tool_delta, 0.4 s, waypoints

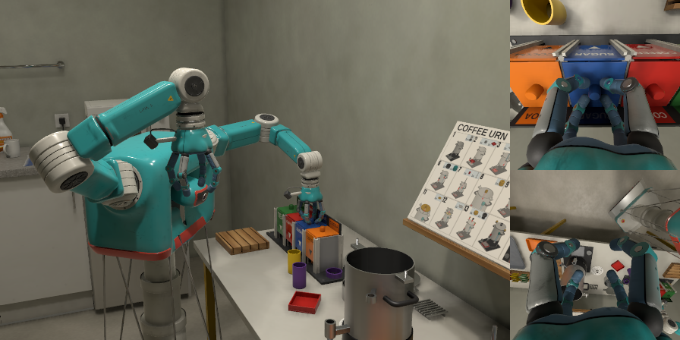R -137 305 1098, 0 100 0, 30 0 95, 60, tips 0 -37 123, 36 0 123, 0 36 123, -36 0 123. L 185 636 1803, 3 100 1, -90 2 43, 25, tips 0 19 123, 19 0 123, 0 -20 124, -20 0 123. Base. Camera 784, -1 24 97, 100 2 0

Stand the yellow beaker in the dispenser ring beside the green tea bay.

R500500500500500500499t500500500i500500500m500500500r500500500 L501504470500500500520t500514500i513500500m500488499r488500499 B500500500
